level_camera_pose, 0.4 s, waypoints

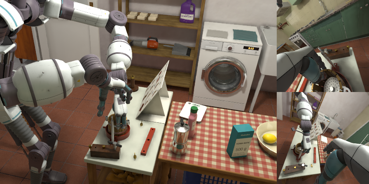R -89 689 972, -2 100 0, 68 1 74, 119, tips 21 -14 152, 30 130 154, 6 130 154. L -79 963 1181, -2 100 -1, -30 1 95, 4, tips 21 -43 153, 30 -67 155, 6 -67 155. Base. Camera 1061, 1 54 84, 100 -2 0
R478672493498600500568501574119t500500500i500500500m500500500 L480741545498600499470501595004t500500500i500500500m500500500 B500500500

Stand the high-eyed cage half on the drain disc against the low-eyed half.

L480741545498600499470500595011t500504500i500493500m500494500
